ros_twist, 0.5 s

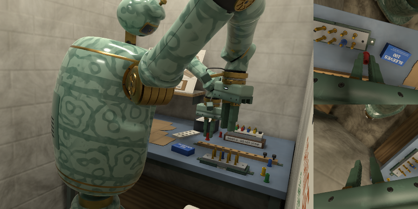R 313 -288 1030, -1 0 -100, -1 100 0, 19. L 447 -17 912, 0 1 -100, -59 81 1, 12. Base. Camera -148 -834 1203, 39 90 -18, 92 -39 7

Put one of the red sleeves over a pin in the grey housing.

right_twist: {linear: {x: 0.000, y: 0.000, z: 0.000}, angular: {x: 0.00, y: 0.00, z: 0.00}}
right_gripper: {position: 0.019}
left_twist: {linear: {x: 0.045, y: -0.063, z: -0.032}, angular: {x: 0.00, y: 0.01, z: 0.00}}
left_gripper: {position: 0.000}
cmd_vel: {linear: {x: 0.000, y: 0.000}, angular: {z: 0.000}}
